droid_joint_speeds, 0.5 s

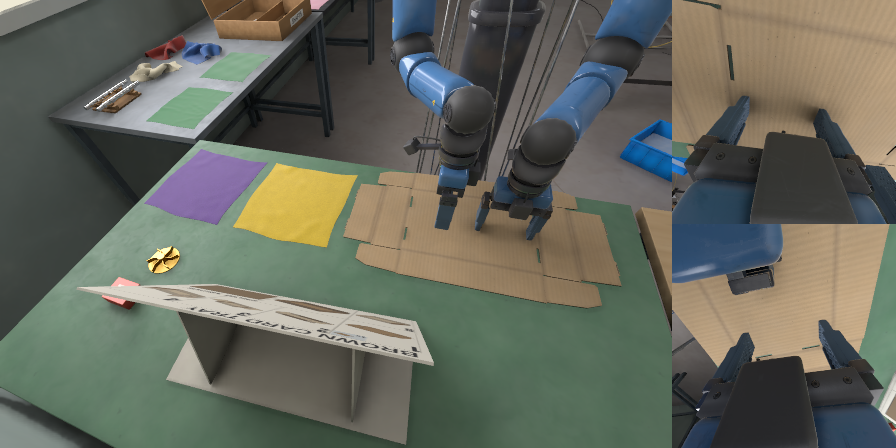R joints -26 0 102 -1 -100 -65, 409 -60 62, 4 0 -100, 100 1 4, 94. L joints -24 -2 96 0 -94 24, 397 73 15, 1 0 -100, 0 -100 0, 94. Torso joints 751. Base. Camera 911 -94 578, -59 -27 -76, -32 94 -9

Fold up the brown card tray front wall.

[0.00, 0.00, 0.00, 0.00, 0.00, 0.00, 0.00, -0.01, -0.01, 0.00, 0.00, 0.00, 0.01, 0.00, 0.000, 0.000, 0.000, 0.000]
